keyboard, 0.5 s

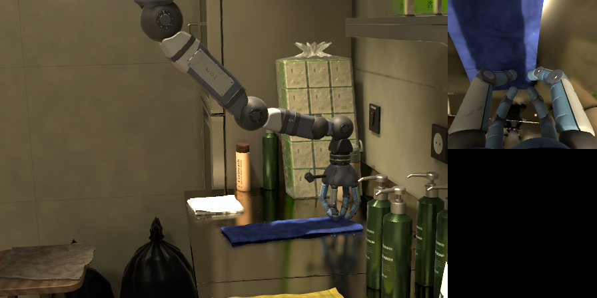R 319 549 1754, 0 100 0, 52 0 86, 31, tips 0 -24 147, 24 0 147, 0 23 147, -24 0 147. Base. Camera 1369, 0 20 98, 100 3 0

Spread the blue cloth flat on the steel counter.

> a1 f2 w1 x7 thumb 0 4 0 index -5 0 -1 middle 0 -5 0 ring 5 0 -1
